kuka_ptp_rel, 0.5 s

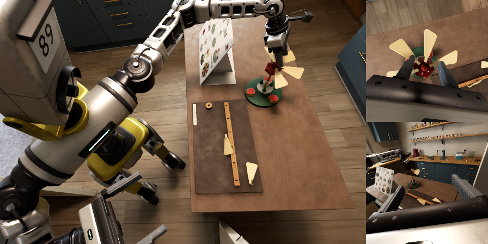R joints 38 32 -15 144 -102 60 -2, 332 -23 412, 32 94 -7, 94 -31 15, 110. L joints 75 102 -70 81 -82 70 -10, 360 651 239, 43 6 -90, 19 -98 2, 55. Torso joints 476. Base. Camera 440 45 793, -37 27 -89, 78 61 -14

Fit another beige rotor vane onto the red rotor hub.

R: PTP_REL {A1 -0.11, A2 0.08, A3 0.13, A4 0.01, A5 0.14, A6 -0.05, A7 -0.11}
L: PTP_REL {A1 0.00, A2 -0.07, A3 1.68, A4 1.94, A5 -1.20, A6 1.71, A7 0.12}
